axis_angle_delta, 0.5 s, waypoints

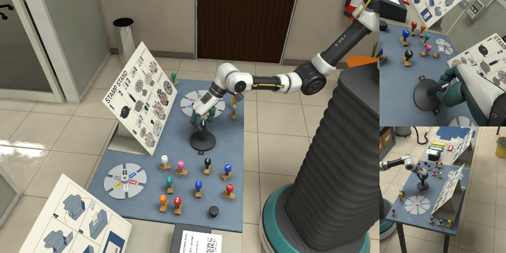R 576 -256 94, 3 2 -100, 98 17 3, 17, tips 15 31 123, 23 64 125, 5 63 125, -10 43 55, -22 42 51. Base. Camera 855 491 888, -20 -68 -71, -95 30 -1

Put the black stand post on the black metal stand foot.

position: 0.0 0.1 -0.2; rotation: 0.00 0.00 -1.00 59.6; gripper: 0.2; thumb: 0.3 2.0 -0.7; index: -0.2 -1.5 -0.5; middle: 0.0 -1.1 -0.4; ring: 0.0 0.0 0.0; little: 0.0 0.0 0.0
base: 0.0 0.0 0.0
